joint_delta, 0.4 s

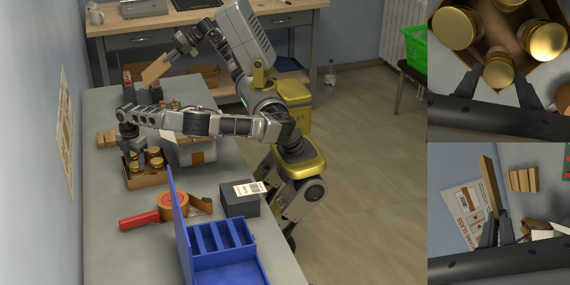R joints 150 86 -94 138 -89 90 -39, 350 -304 309, 82 1 -58, -58 -1 -82, 5. L joints 108 10 -112 64 -65 82 -91, 538 58 82, 0 0 -100, -66 75 0, 55. Torso joints 281. Base. Camera 529 1639 1096, -15 -84 -52, -98 21 -6

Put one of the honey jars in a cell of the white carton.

R500501500500500500500495 L505500503497503507499485 B500500500
